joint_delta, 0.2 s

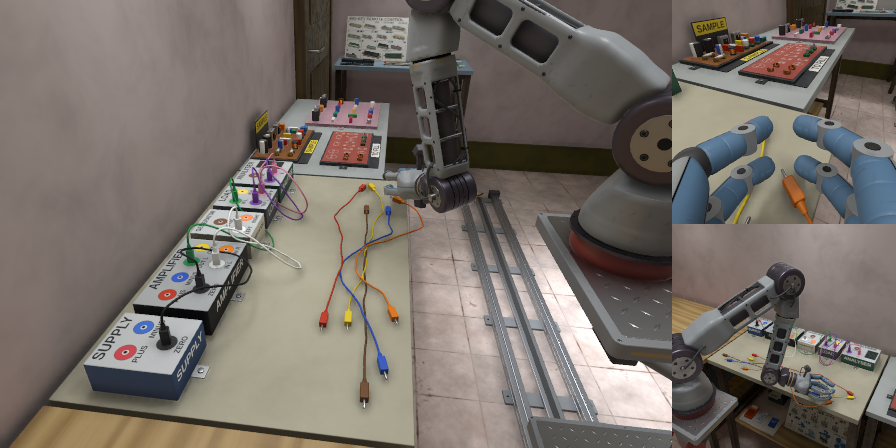R joints 32 59 139 -149 87 -81, 615 -381 64, 40 -86 -31, -91 -42 1, 15, tips 18 -16 147, 18 15 147, -18 16 147, -18 -16 146. Torso joints 467. Base. Camera 659 655 514, 9 -86 -49, -99 -11 2

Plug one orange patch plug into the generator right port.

R518520515464537506501t500500500i500501500m500499499r500500500 B500500500
